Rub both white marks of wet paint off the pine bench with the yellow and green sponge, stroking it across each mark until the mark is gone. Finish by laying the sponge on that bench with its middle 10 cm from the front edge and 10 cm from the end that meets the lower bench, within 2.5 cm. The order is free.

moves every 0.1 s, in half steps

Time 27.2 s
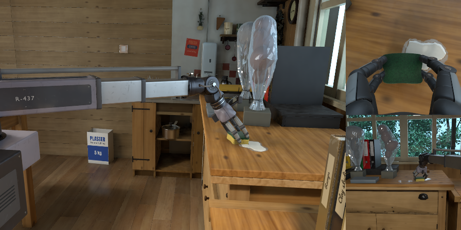C513 R569586530557581511518500402068t519458646i518542647m482540646r482456647e512536511

R521504473499500503500r500509499
R525502473r500510499
R525502473m500496500
R524500471r500510500
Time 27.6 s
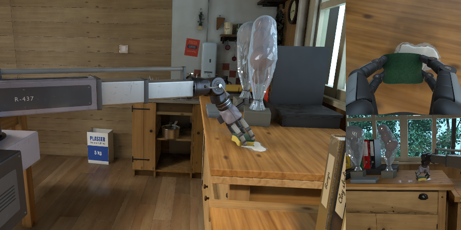C513 R573587525556582511518501402069t519457646i518542647m482541646r482457646e516536507

R523500472499500498500
R520496476500500496500t499501501r500510500
R513486475501500487500
R503474472504500479500m500496501
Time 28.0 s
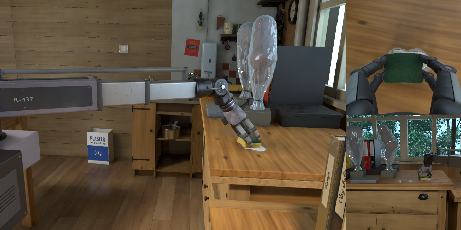C513 R577585518561579511518500402068t518458647i518542647m482543647r482459647e518536502

R494474463503500481500m500495500
R491484451501502488500t501500499
R491494441
R489500432500500500500m500492499
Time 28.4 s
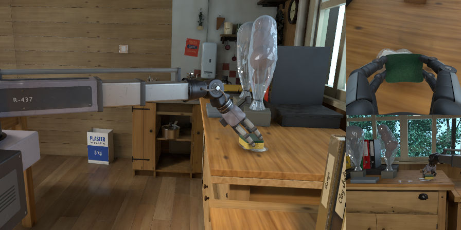C513 R575582508566574512517500402068t519458646i518542647m482544647r482459647e512536492

R492510447499500507500r500507499
R496522467497500517500m500492499
R502524490496500520500m500492499
R505518506498500514500
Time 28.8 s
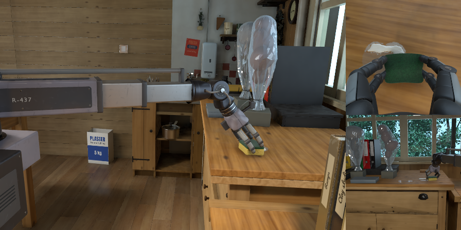C513 R574586502558581511518500402068t519458646i518542647m482543646r482459646e514536486

R508512518497500508500m500492500r500506500
R510506528
R513502534501500502500m500491500r500505500
R511502534m500490500
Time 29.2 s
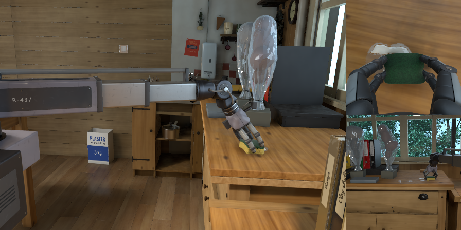C513 R576587507556582510518500402069t519458646i518543647m482544646r482460646e518536491

R512500536i500498500r500504500
R514500535t499499501m500489500
R515490528503500492500
R519480522503500483500r500504500
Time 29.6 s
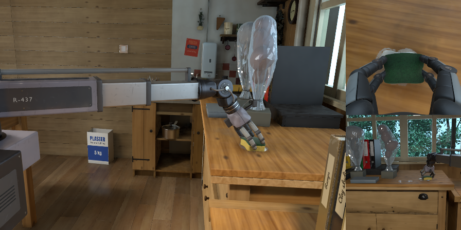C513 R579586513559580511518500402069t518457647i518542647m482542647r482458647e520536496

R523476518503500481500r500504500
R533478514504500485500
R550486519502500490500i500501500
R565496523t501501499r500507499
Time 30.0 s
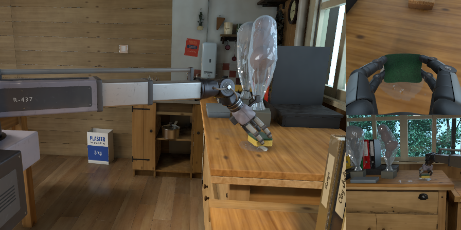C513 R586582516566574512518500402068t518457647i518542647m482541647r482456647e523536499

R563504522499500503500
R547510516500500509500m500493499r500508499
R526518508498500514500
R513522505497500519500
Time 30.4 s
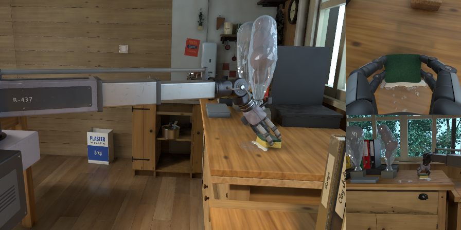C513 R596585520560579511518500402068t519458646i518542647m482541647r482457646e535536503

R505518502498500514500m500494499
Rr500508499
Ri500499500r500509500
Rm500494500
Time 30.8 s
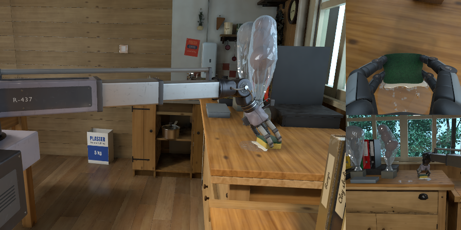C513 R597586520557582510518500402069t519458646i518543647m482542646r482457646e539536504

Rt499500501
hold
R496502500r500509500
R486502498499500503500
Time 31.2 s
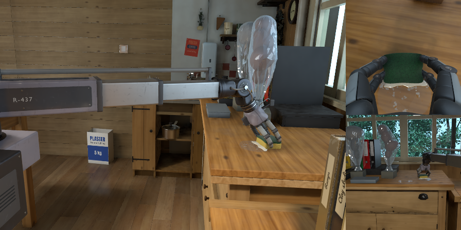C513 R596587520557582510518500402069t518458647i518543647m482542646r482457646e538536504

R474504496
R464502494r500509500
R459502492i500498500
R457500493
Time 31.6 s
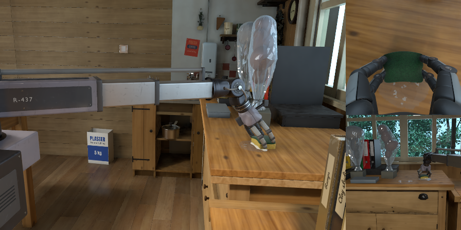C513 R589587518556582510518500402069t518458647i518543647m482542647r482458647e533536503

R459500492500500500500t500500499
R459498492
R462492493501500493500
R464478494503500481500r500508499
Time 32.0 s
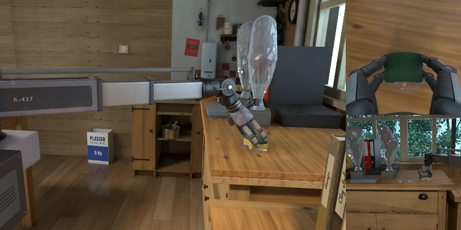C513 R581586517559580511518500402068t518458646i518542647m482542647r482458647e524536501

R461472491504500479500
R449480490502500486500i500501500
R442492489i500501500
R436498489r500507499
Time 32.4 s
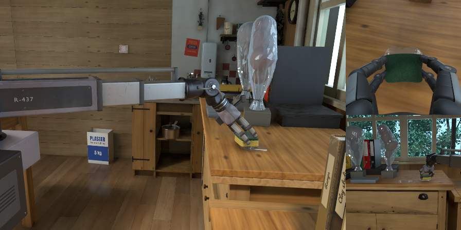C513 R571582515566574512518500402068t518458646i518542647m482542647r482459647e509536498

R443508490501500506500
R466522493497500517500
R493526499496500521500r500506500
R512520503497500517500
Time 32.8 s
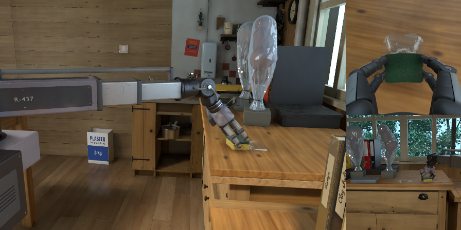C513 R565586514558581510518500402068t518458646i518542647m482543647r482459646e505536497

R524510505
R536506506499500503500r500506500
R543504507t500501501m500492500
R546502510
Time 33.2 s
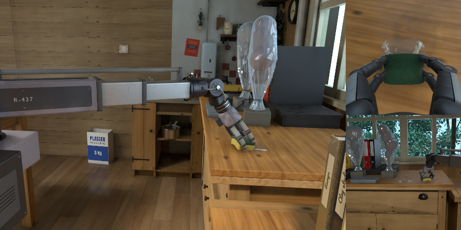C513 R570587515556582510518500402069t518457646i518542646m482542647r482458647e513537499

R543498509
R541492504502500495500t501501500
R536484497503500488500r500505500
R530476489504500480500
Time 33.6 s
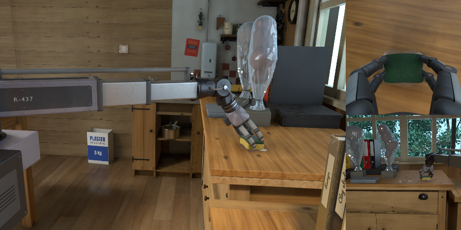C513 R579585515561579511518500402068t519458647i518542646m482542647r482457647e519536499

R533474476504500480500
R549484463501500488500t499500500r500507499
R560496458
R559502460
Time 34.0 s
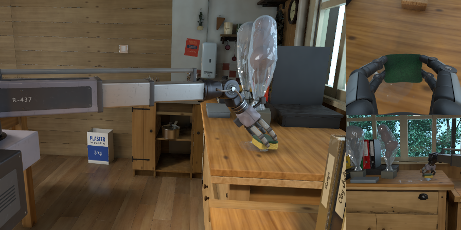C513 R590582508566574512518500402068t518458647i518542646m482542647r482457647e525536492

R548508465500500504500
R530520478498500516500
R512526492496500521500m500493499
R494520507496500515500
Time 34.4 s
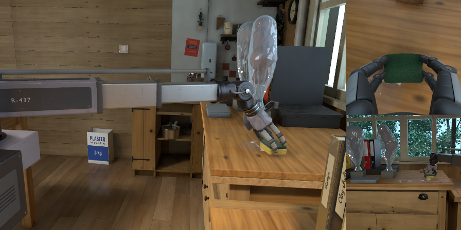C513 R595586504558581511518500402068t518458647i518542646m482542647r482457646e535536489

R480510518497500508500
R468504525
R462502532
R460502533t501499500i500498500r500507500
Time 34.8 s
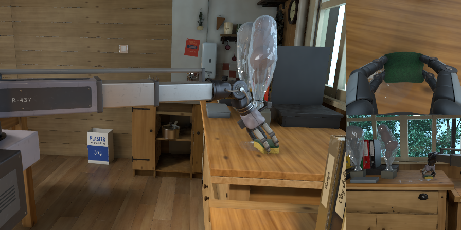C513 R590587508556582510518500402069t518458647i518543646m482543646r482458646e532536493

R463502530m500491500
R464502532
R470496531502500495500
R483484530502500486500i500497500r500506500
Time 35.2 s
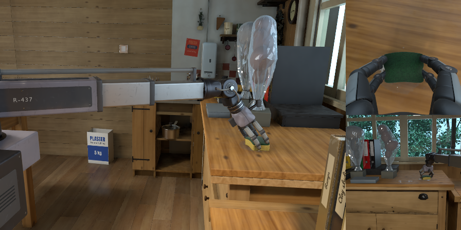C513 R583586515558581510518500402069t519458647i518543646m482543647r482458647e525536498

R497476532505500482500t499500499m500491499
R507476536503500483500t499500500i500499500m500491499
R519484546501500488500i500501500
R529494566
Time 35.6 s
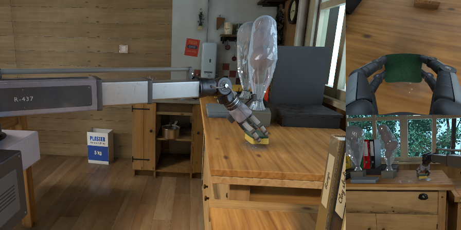C513 R584582522566574512518500402068t518458647i518541646m482541646r482458647e521536505

R533500569
R524502553
R512500532m500493500
R505500511
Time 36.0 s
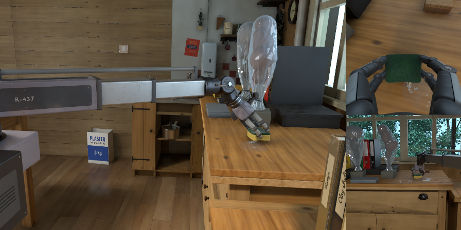C513 R590582534566574511518500402068t518458647i518542646m482541647r482458647e527537515

R502500504501500502500
R500500500
hold
hold
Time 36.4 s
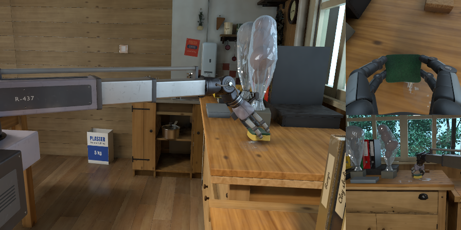C513 R590582534566574512518500402068t518458647i518542646m482541647r482458647e527536516

R502510505499500507500m500494499r500507499
R506520508498500514500
R505522506497500517500
R498520496498500514500
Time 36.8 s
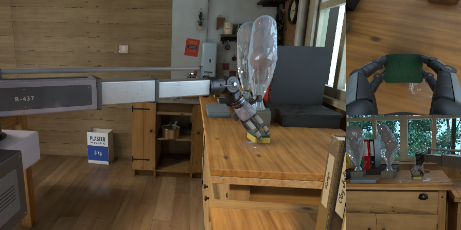C513 R590586535559580510518500402068t518458647i518542646m482542646r482458646e532536517

R489512481498500510500m500493500
R482506469
R478502461
R478502460
